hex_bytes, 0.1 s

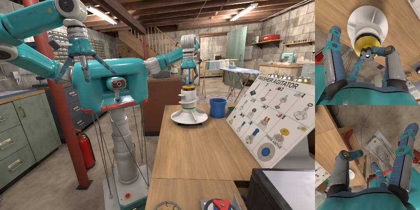R -250 44 507, 0 100 0, -38 0 92, 31, tips 0 -22 124, 92 0 113, 0 22 123, -95 0 110. L 169 134 823, -1 100 0, 96 0 -27, 26, tips 0 19 122, 76 0 122, 0 -19 122, -83 0 119. Base. Camera 380, -2 30 95, 100 8 0

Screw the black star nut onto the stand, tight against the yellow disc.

800800800800800800C0B800800800800800800800800800800800800800800800803800AECEAA8007E77E780080080080081E7E6800800800800800800
